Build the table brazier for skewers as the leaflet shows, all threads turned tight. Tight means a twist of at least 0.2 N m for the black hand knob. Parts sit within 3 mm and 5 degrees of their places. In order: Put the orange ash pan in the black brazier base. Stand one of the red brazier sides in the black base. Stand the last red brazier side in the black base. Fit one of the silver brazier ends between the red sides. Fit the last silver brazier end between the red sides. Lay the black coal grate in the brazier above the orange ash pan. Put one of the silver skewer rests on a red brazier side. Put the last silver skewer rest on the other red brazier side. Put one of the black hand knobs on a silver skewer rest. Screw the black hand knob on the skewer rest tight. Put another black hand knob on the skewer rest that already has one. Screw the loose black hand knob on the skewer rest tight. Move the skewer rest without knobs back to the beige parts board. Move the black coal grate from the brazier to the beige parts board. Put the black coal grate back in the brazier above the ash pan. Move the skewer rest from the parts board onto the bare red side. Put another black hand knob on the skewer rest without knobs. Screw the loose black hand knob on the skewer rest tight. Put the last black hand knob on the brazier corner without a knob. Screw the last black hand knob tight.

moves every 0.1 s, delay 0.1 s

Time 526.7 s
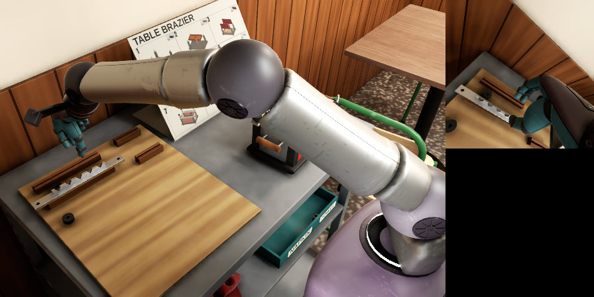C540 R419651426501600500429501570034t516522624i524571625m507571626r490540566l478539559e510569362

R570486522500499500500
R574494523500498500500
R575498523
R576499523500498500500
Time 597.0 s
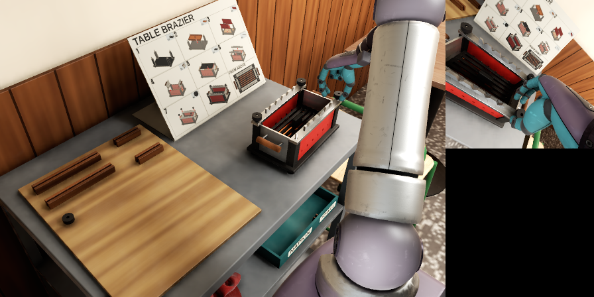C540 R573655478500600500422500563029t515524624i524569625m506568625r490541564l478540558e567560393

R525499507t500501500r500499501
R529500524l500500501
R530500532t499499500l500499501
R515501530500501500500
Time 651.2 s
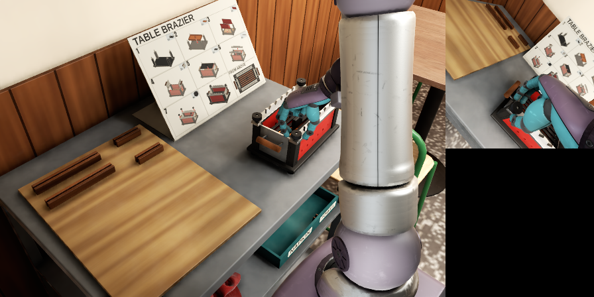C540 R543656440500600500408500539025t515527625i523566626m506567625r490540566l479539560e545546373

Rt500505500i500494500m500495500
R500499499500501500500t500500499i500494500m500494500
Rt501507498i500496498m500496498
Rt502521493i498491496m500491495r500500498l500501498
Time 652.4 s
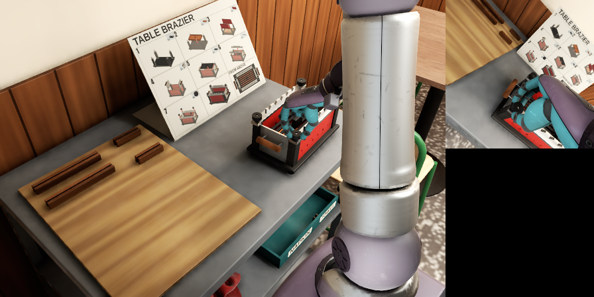C540 R543656440499600500417500556016t512530624i525559625m505563625r490540560l479539554e544544368

R500499501500521500500
R501499501500520500500
R501499501500515500500t512534485m500483492r500501498l500501499
hold
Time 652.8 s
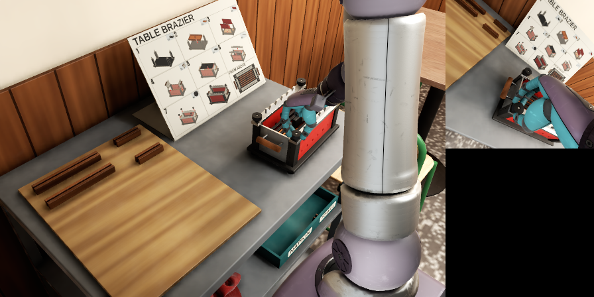C540 R543656440499600500430500572015t508531623i524558624m506564625r490541558l479540553e544542364

hold
Rt515534485m498482491r499501499l500501499
hold
hold
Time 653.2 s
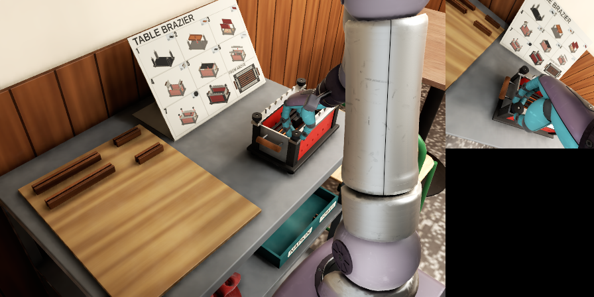C540 R543656440499600500434500575016t509530624i524558624m506564625r490542556l478541551e544542363

Rt515535484r500501500
Rt508533485
hold
Rt496527488i497487495m500482493
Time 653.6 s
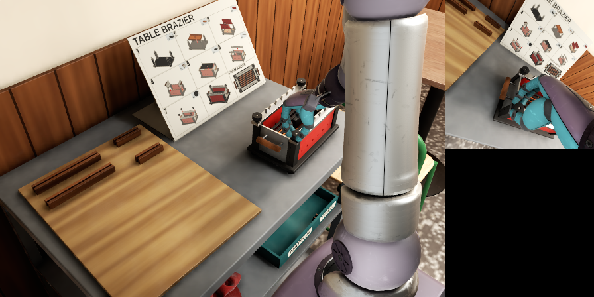C540 R542656440499600500434500575000t526547618i523555623m505562624r490543556l478542551e544542363

Rt493513494i498488495
Ri498487495
Rt494513493i498485494m501484492
Rt493514493
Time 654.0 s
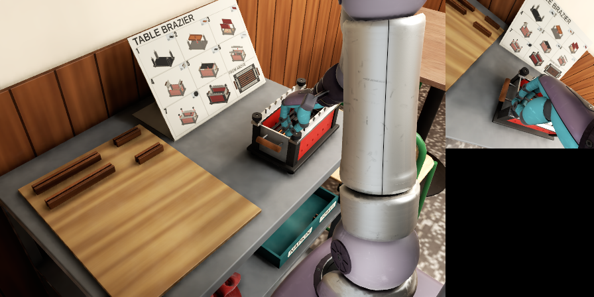C540 R541656440499600500434499575000t526551618i523556624m505560625r490543556l478542551e544542363

R506499499t496512494i498484494m500484492
R506496499t495503498i499491496m498490495r500499502l500499501
R505493499t492485505i500504500m498502499r500498506l501499503
R505487498t490473506i501512500m500510500r500498505l501497506
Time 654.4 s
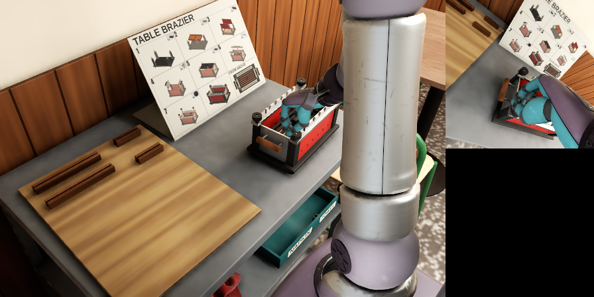C540 R542656440499600500434500575000t527550618i523557625m506561625r490542558l478541552e544542363

R505483499500498500500t490472507i501513501m500511500r500499507l501498507
R504486500501488499500t488471506m500510501r500499505
R501491500500475500500t493488501m500504500
R500496500500466500500t497498500l500500501
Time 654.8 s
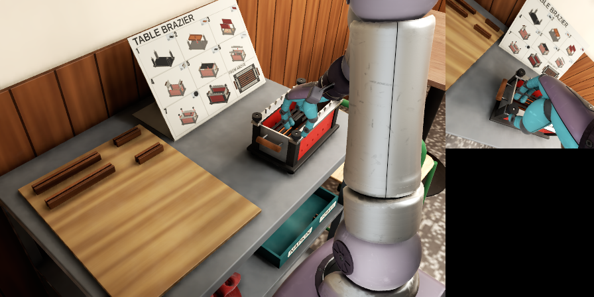C540 R543651440500600500428499569036t516520625i524570626m506572625r490540565l479539559e545541361

R501499499500463500500m500499500r500500501
R505499500500471500500t501503500
R509499500
R508499500500492499500t500501500
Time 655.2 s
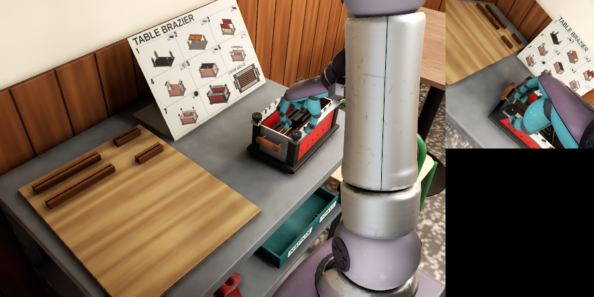C540 R544651440500600500409500542033t515522624i524570626m506571625r490540566l479539559e546544369

hold
hold
hold
hold
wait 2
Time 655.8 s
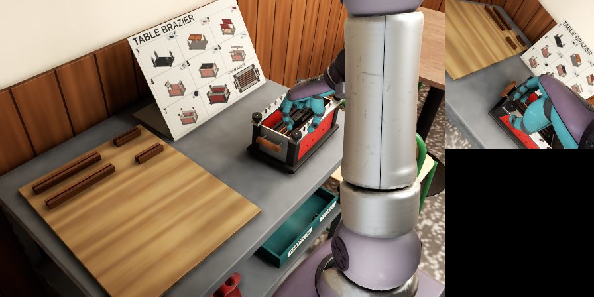C540 R545651441501600500408501540033t515523624i524570626m506571625r490540566l479539559e546544369

R497503499501500501500
R494507498
R494513497
R497515498500500501500e496505510
R499512499
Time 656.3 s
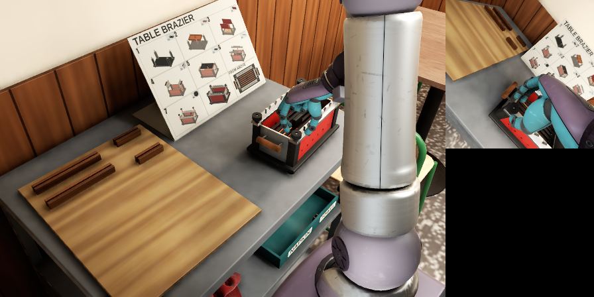C540 R543653440500600501408500540033t515523624i524570626m506571625r490540566l479539559e546545370

hold
R500503499
hold
hold
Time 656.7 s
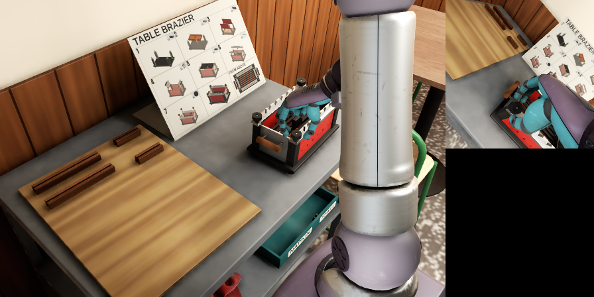C540 R543656440499600501408499540033t515523624i524570626m506571625r490540566l479539559e545546372

hold
Rt500505500i500494500m500495500
R500499499500500499500
Rt500505500i500493500m500495500
Rt500504500i500493500m500495500
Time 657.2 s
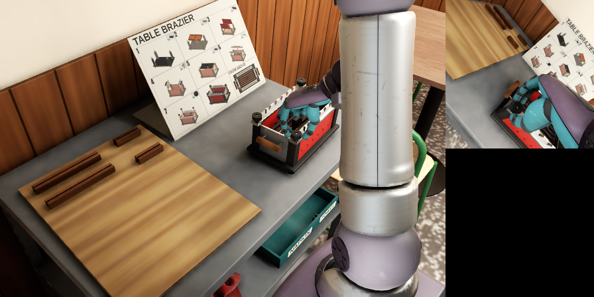C540 R543656440500600500408499540024t515527624i524565626m506567625r490540566l479539559e545546372

R500499499500501500500t500504500i500494500m500495500
Rt500499500i500498499m500495500
Rt501512496i498493497m500495497r500500499l500500499
R501500499t503526491i497487495m499490495r500500497l501501498
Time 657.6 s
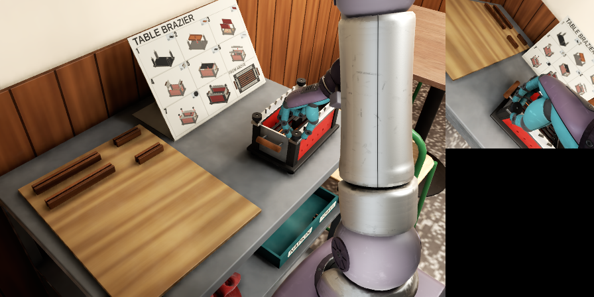C540 R543656440500600500409500541020t515528624i524561626m506563626r490540566l478539559e544546372

Rt503528490i497486495m499489495l501501497
R501499499500502500500t502524492i498487496m499490496r500500497
R500499500500506500500t502524491i498486495r500500497l501500498
R500499500500512500500m500489495r500500497l500500498
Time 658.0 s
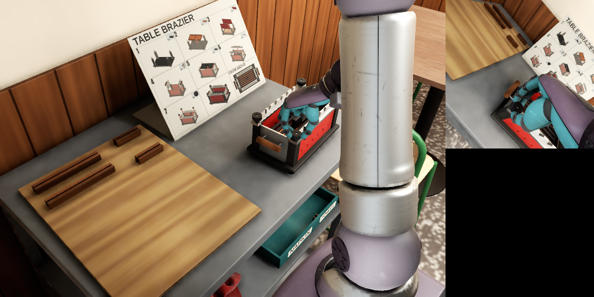C540 R543656440500600500409500542017t515530624i524561626m506563625r490540563l479540556e544546372

R500499500500516500500t503525491r500500497l500500498
R500499500500518500500t504527490i497485495m500488495r500500497l500500498
R500499500500519500500t505529488i497485494m499487494l500501498
R500499500500519500500t506533486i497484493m499485493r500501497l500501498
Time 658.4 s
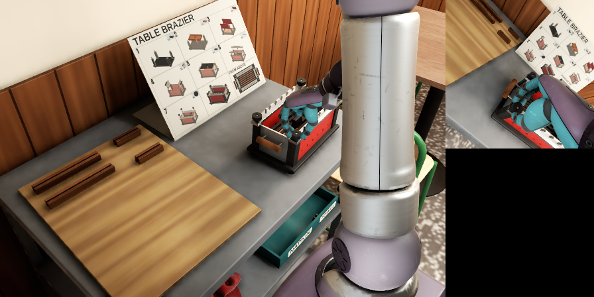C540 R543656440500600500418500557016t512530624i524560625m506563625r490540559l479540553e544544368

R501499501500520500500t508534485i497484493l500501498
R501499501500520500500
R501499501500520500500t510533485i496485494r500501499l500501499
R500499501501520500500
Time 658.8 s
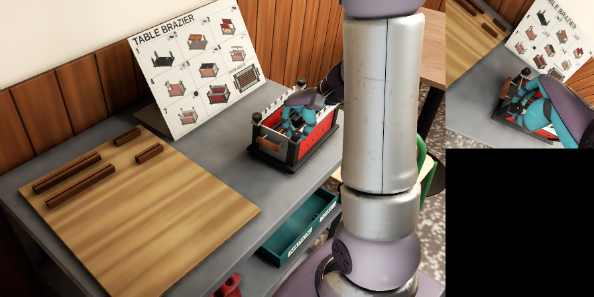C540 R543656440500600500431500573015t509531623i526558625m506563625r490541557l478541552e544543364

R500499501501520500500t513533485m499484492r499501499
R501499501501519500500
R501499502500514500500
Rt516533486i495485494r500502499
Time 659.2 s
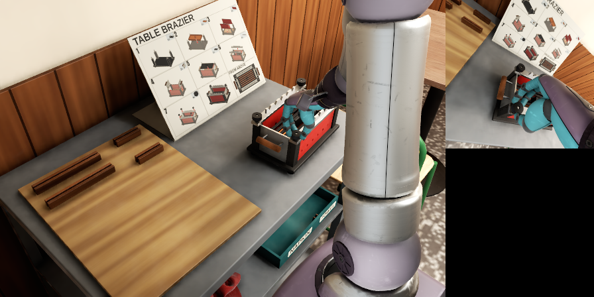C540 R543656440500600500446500584014t508531623i526558625m504563624r490542556l478542551e544541360

hold
R501499502t516533485
hold
hold
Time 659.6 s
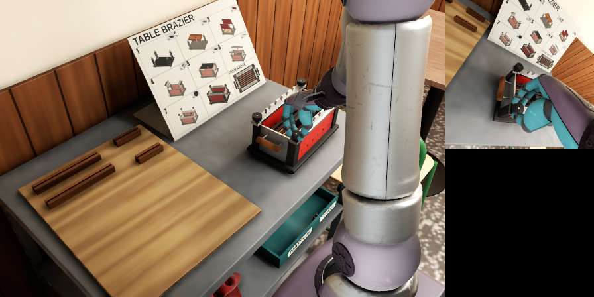C540 R542656440499600500448500586015t514530624i524557625m504563624r490543556l478542551e544541360

hold
hold
hold
R501500500500500500500
hold
hold
hold
R501500500500500500500
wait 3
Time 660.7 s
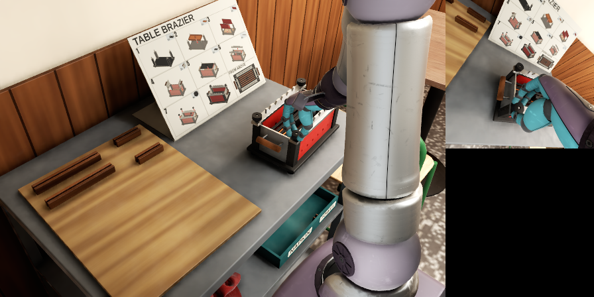C540 R542656440499600500447500585014t514531623i524557625m504564624r490543556l478542551e544541360

R501500500500500500500
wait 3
Rt508526490i497487495m501485494
Rt503511497i499495498m501494498
Rt500499500i500501500m500501500
Rt500497500i500503500m500503500
Rt501496500i500505500m499505500
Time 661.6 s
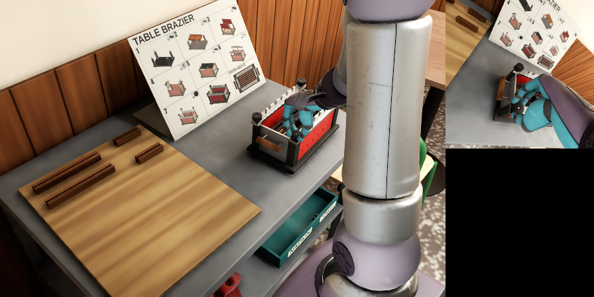C540 R542656440499600500447500585018t513529624i525558625m504565625r490543556l478542551e544541360

Rt501489500i499515500m500513500r500499502l500500502
Rt501490500i499518499m501511500r500498506l500499503
R500499499t501493500i499513500m502504500r500498504
Rt500498500i499504500r500498506l501498505
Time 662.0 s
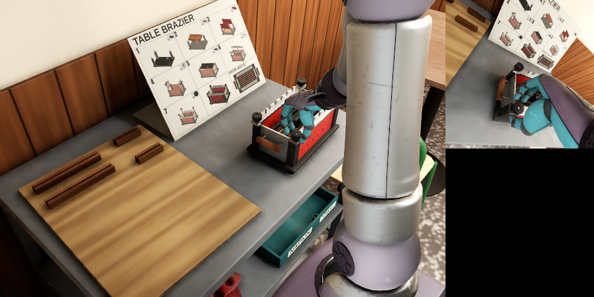C540 R543656440499600500448500585041t515520624i524574625m504577625r490542559l478541553e544541360

Ri500498501r500499505
Rm501499500r500499505l500500503
R501499501500501500500r500500502l500500502
R501497502500502499500r500500501
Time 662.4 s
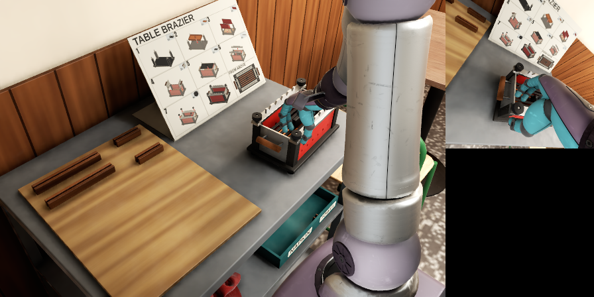C540 R542656440499600500448500585041t515519624i524574626m506574625r490540565l478540558e544541359

R502488502r500500501
R501477501l501500501
R502462499
R502448496
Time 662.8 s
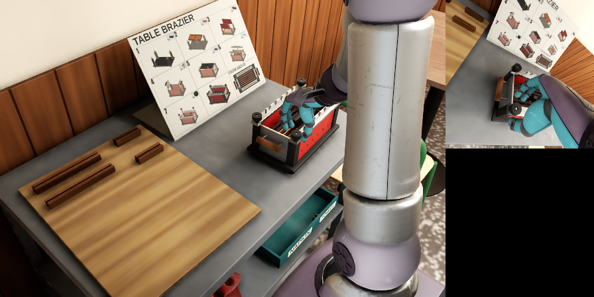C540 R543652440500600500449500586041t515519624i524574626m506574625r490540566l479540559e544540355

R506441487
R510438477
R515445465
R518455457
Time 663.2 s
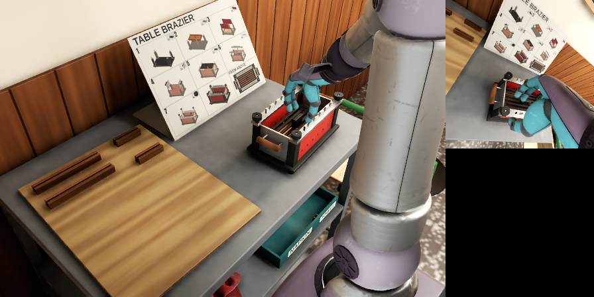C540 R544635437500600500449500586041t515519624i524574626m506574625r490540566l479540559e552537337

R518467458
R515477465500500500500
R510486477
hold
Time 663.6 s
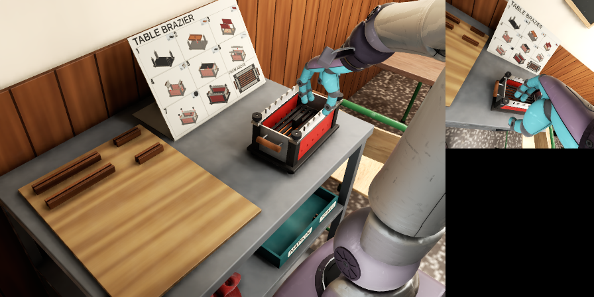C540 R549625425500600501449499586041t515519624i524574626m506574625r490540566l479540559e561539321

hold
hold
hold
hold
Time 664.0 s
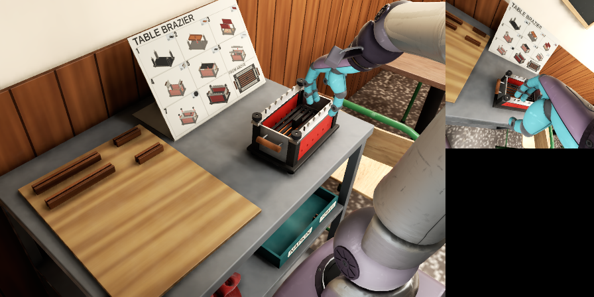C540 R550624423500600500449500586041t515519624i524574626m506574625r490540566l479540559e562539319

hold
hold
hold
hold
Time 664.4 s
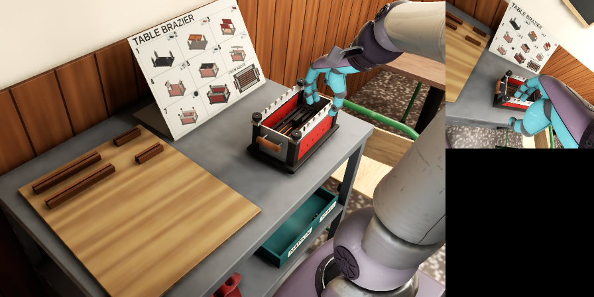C540 R550623423500600500449500586041t515519624i524574626m506574625r490540566l479540559e562539319

hold
hold
hold
hold
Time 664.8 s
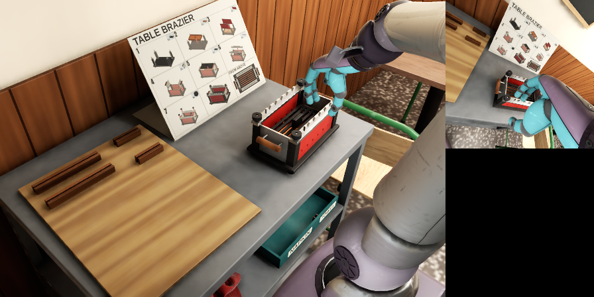C540 R550623423500600500449500586041t515519624i524574626m506574625r490540566l479540559e562539319

done
